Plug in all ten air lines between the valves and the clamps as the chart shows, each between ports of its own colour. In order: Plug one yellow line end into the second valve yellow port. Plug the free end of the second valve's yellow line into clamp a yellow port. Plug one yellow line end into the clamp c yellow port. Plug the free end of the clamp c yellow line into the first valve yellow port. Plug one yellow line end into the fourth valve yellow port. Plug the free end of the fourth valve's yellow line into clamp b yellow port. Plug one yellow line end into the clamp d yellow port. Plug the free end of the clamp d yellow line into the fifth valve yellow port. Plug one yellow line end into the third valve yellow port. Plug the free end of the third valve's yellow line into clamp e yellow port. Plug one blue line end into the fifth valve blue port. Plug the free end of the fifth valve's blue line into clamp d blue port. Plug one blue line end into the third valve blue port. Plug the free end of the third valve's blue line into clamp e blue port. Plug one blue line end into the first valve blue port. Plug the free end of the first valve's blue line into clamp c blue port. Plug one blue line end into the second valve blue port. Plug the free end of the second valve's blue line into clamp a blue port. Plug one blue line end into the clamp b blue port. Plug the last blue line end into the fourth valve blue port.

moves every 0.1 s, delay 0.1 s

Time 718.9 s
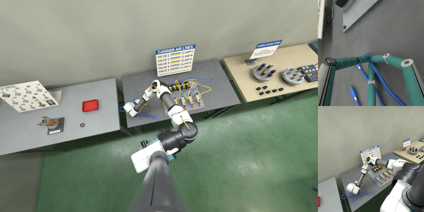C568 R466778384551562560459578453004t500491700i506504700m494505700e499675359 E472569

R500497499t500509497i489493495m510493496
R500492499t500515494i482489491m517488491
R500486499t500514495m517488492
R500482498i483490492m516489492
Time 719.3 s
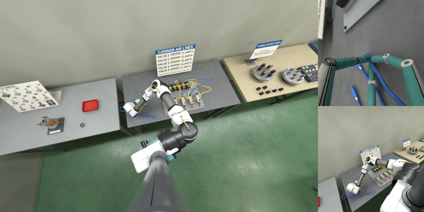C568 R466777384551562560459578453003t500491699i505504700m494506700e499675359 E472569

R500481498
R499486499
R499492499
hold
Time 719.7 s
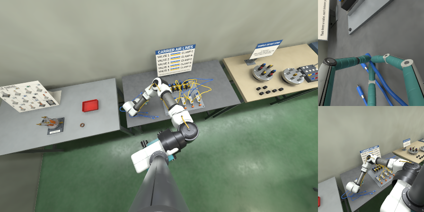C568 R466771384551562560459578453003t500491699i505504700m494506699e500671361 E472569

R500498499
hold
R500497499
R499489501499500501500e502491503
R499478503497501502500e508480507
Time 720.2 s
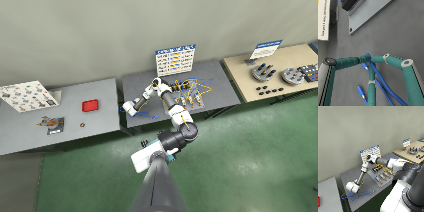C568 R466771384551562560459578453003t500491699i505504700m494506699e500671361 E472569

R499462507495501504500
R499450509493502505500
R498440512492502507500
R498435514491502507500
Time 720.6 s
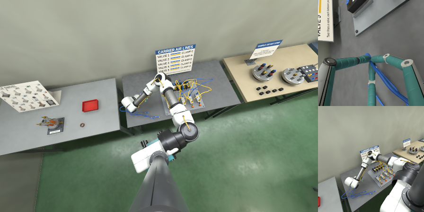C568 R466756387548569554454572448003t500491699i505504700m494506699e508658365 E472569

R498432515490502507500e536454510
R500432516490502508500t500514495i482489492m516488492e537456507
R506435522488503509500t500516494i480488490m519486491e543458505
R515441529487503510500t500514495i482489492m516488492
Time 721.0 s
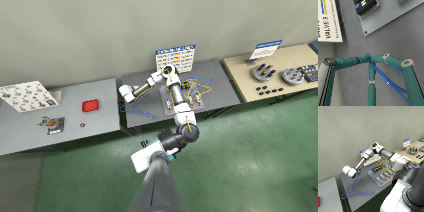C568 R466734393542580544446560441003t500491699i505504700m495506699e521643368 E472569

R527452539485503512500t500516494i480488490m519486491
R537466545484504513500t500513495i483490492m515488493
R544481549483504513500
R548492549484503513500
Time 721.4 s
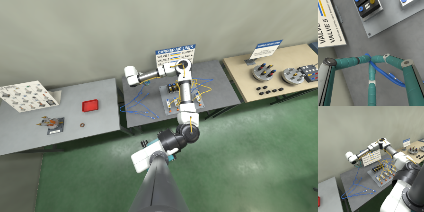C568 R476721407530592526436540434003t500491699i505504700m495506700e542637369 E472569

R552498546484502513500e552508495
R556499541485502513500e549508493
R560497532485502514500e550508490
R564496523485503514500e549509488
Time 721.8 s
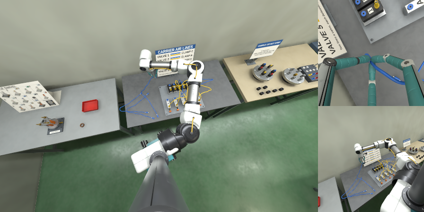C568 R493722420516599506430516431003t500491699i505504700m495506700e559639366 E472569

R568495514485502514500e548508486
R568495507486502513500
R565500503487502512500
R558508501488502510500
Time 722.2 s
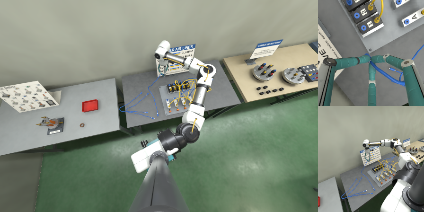C568 R512721423501600491427494431003t500491699i505504700m495506700e572641362 E472569

R542521500491501507500
R524531499494500504500
R509536498497500502500
R502537498e495513503
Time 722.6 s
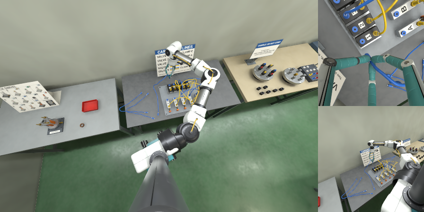C568 R525729423492598480428481434003t500491699i505504700m495506700e579646359 E472569

R501536498e495513503
R501535498e495512503
R503530496
R505524495
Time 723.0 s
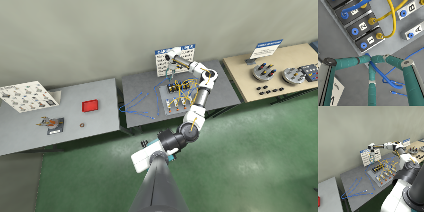C568 R526742423492598479428480434003t500491699i505504700m495506700e578650359 E472569

R504514495
hold
hold
hold
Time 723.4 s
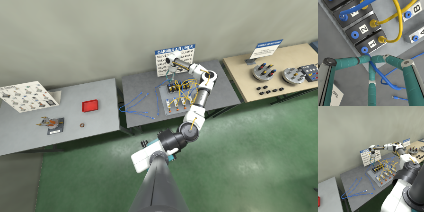C568 R527747422492598480428480434003t500491699i505504700m495506700e579653359 E472569

hold
hold
hold
hold
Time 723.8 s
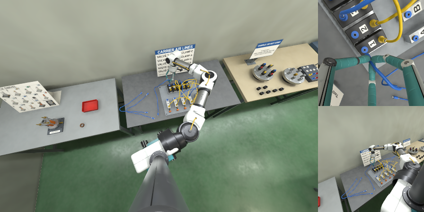C568 R527747422492598480428480434003t500491699i505504700m495506700e579653359 E472569

R499497498
hold
hold
hold
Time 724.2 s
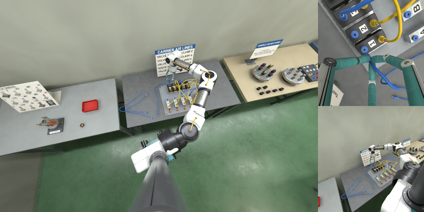C568 R527747422492598480428480434003t500491699i505504700m495506700e579653359 E472569

hold
hold
R500506498499500501500
R500512499498500502500
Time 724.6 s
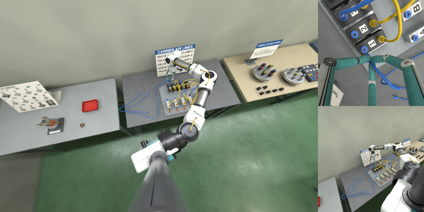C568 R527747422492598480428480434003t500491699i505504700m495506700e579653359 E472569

R501518499497500502500
R501518500498500502500
R501515499
R500511498499500501500
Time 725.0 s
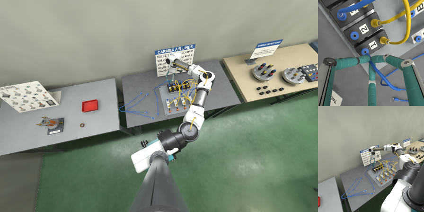C568 R527754422490597477428477435003t500491699i505503700m495506700e577656360 E472569

R499508498
R499507498
R499507498
R500506498
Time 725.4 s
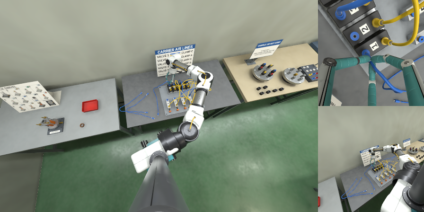C568 R527757422489596476428476435003t500491699i505504700m495506700e576658361 E472569

R500505498t500515494i481488491m517487491
Rt500516494i479487490m519485490
Rt500518493i477486489m521484489
R501503498
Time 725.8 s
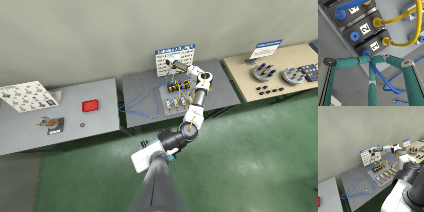C568 R527757423489597476428476435002t500492699i505504699m495507699e575658361 E472569

hold
hold
R501504497
R502506497
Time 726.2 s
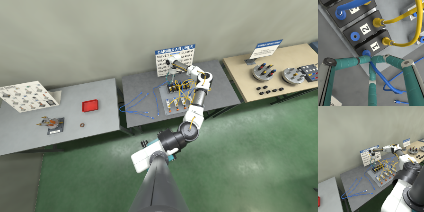C568 R527757423489597476428476435002t500492699i505504699m495507699e575658362 E472569

R502507497
R502507497
R502507497
hold
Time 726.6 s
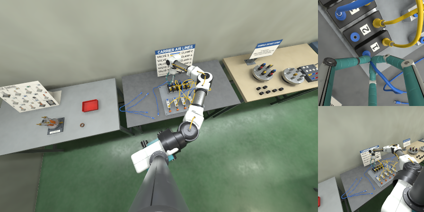C568 R528758423489597476428476435002t500492699i505504699m496507699e576659362 E472569

hold
R501507497
R501509497
R501509497
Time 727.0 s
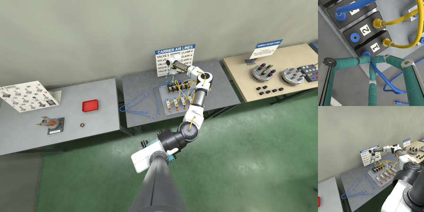C568 R528759423489597476428476435002t500492699i505504699m496507699e576659362 E472569

R501508497e496502502
hold
hold
hold
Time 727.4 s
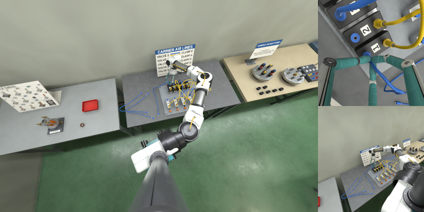C568 R528759423489597477428476435002t500492698i505504699m496508699e575658362 E472569

hold
R500503497
R499500498
R499497498
R498494498
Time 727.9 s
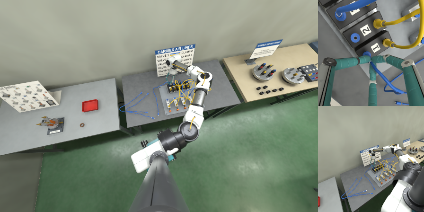C568 R528758423489597476428476435002t500492699i505504699m496507699e575658362 E472569

hold
Rt500516495i480488491m517486491
R499495498t500517493i478487489m519485489
Rt500518493i477486488m520484489
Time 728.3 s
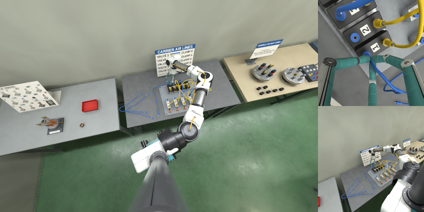C568 R527758422489596476428476435002t500491699i505503700m496506699e575657360 E472569

hold
Rt500495499i504502499m495503499
Rt500494500m496503499
Rt500495500i504503499
Rt500492501i505504500m493503500
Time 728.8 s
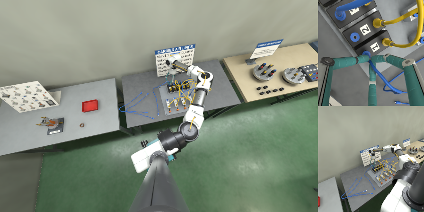C568 R527757422489597476428476435010t500486699i508504698m493508698e576657360 E472569

Rt500492501i507504501m492502501
Rt500492501i508504501m492501501
Rt500491501
Rt500492500
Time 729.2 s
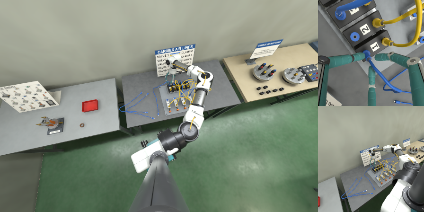C568 R527757422489596476428476435027t500477700i516509699m484510699e576657361 E472569

Rt500492500
Rt500492500
Rt500491500
Rt500492500
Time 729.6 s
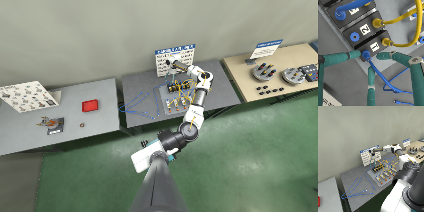C568 R527757422489596476428476435037t500465700i517510699m483510699e576657361 E472569

Rt500492499
Rt500492499
R499497498
R499488498
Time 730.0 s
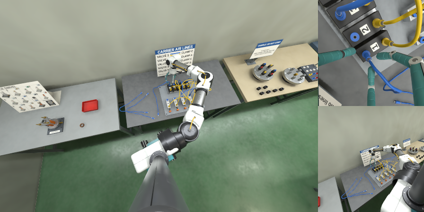C568 R527757422489596476428476435043t500456699i517510699m483510699e576657361 E472569

R499478498
R500468498
R500462498
R500456498e504483499
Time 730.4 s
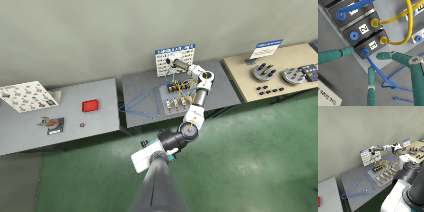C568 R527752422489597476428476435045t500453699i517510699m483510699e577655360 E472569

R499451498
R499446498
R499444498
R499443498
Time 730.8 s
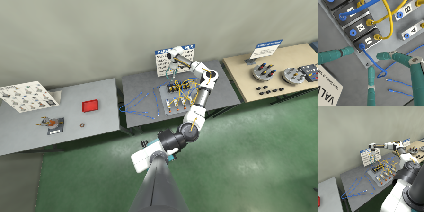C568 R527736422489597476428476435045t500453699i517510699m483510699e580649359 E472569

R499445498e498482500
R499453498
R500463498
R500478498
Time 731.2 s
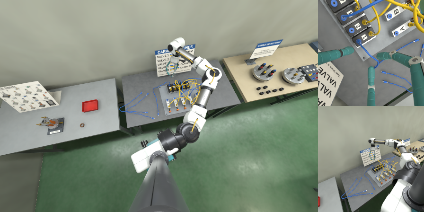C568 R527718422489597476428476435045t500453699i517510699m483510699e581643358 E472569

R500489498
hold
R499498498
hold
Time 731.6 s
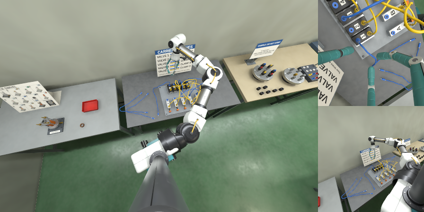C568 R527713422489596476428476435045t500453699i517510699m483510699e580642358 E472569

R498499497
R495499495501503500500
R490500492501507499500
R483501489502512499500
R477502485502516499500
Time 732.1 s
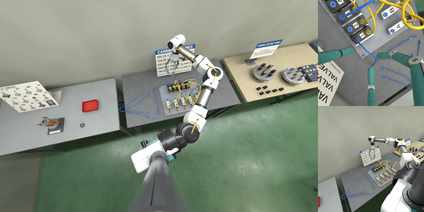C568 R525713421489597477425477438045t500453699i517510699m483510699e581642358 E472569

R472504483502520499500
R470504481502522498500e506498496
R469504480502523498500
R469504480502523498500
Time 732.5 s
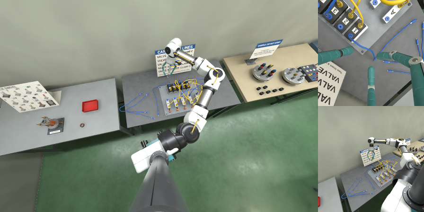C568 R514715415486598484411480460045t500453699i517510699m483510699e584641356 E472569

R470506479502523498500
R471507479502523498500
R474509478502523498500
R476510477501523498500
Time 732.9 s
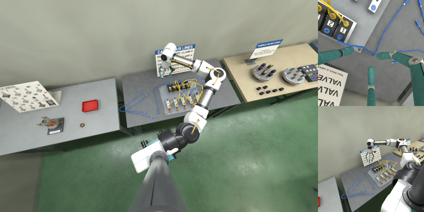C568 R505718409485598490402484485045t500453699i517510699m483510699e585641356 E472569

R480513476501523497500
R483515475501523497500
R485518474501524497500e502502499
R488519473501524497500
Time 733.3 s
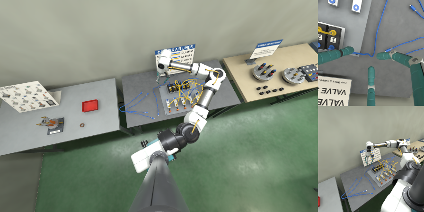C568 R499722403487599495401487509045t500453699i517510699m483510699e585642356 E472569

R491520472500523498500
R493522471500523498500
R495523471500523497500
R495524471500523497500
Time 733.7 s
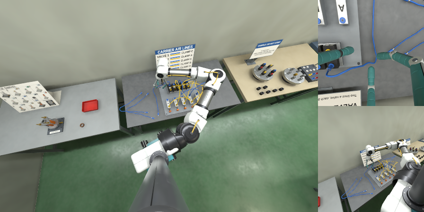C568 R496731393490599499409491539045t500453699i517510699m483510699e586644355 E472569

R494523472499523497500
R494524471499523497500
R494524472499523497500e496506503
R494524472499523497500
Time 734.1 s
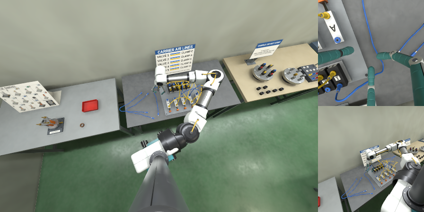C568 R495738385493600501420494560045t500453699i517510699m483510699e585646356 E472569

R495524472499523498500
R495523472499524498500
R495524471498524498500
R495524471498523498500
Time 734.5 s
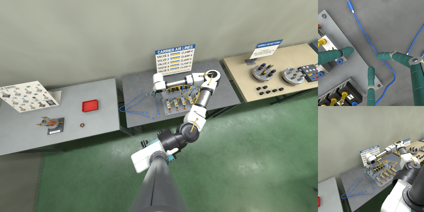C568 R493748374497600501443497582045t500453699i517510699m483510699e582650358 E472569

R495524472498523498500
R495524473498523498500
R495523472497523498500e491512504
R495523473497522498500e491511504
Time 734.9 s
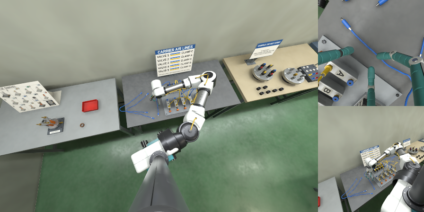C568 R492756366499600499465501594045t500453699i517510699m483510699e580654360 E472569

R495520476498520498500
R496517479498517499500
R498512484499513500500
R499509488499509500500
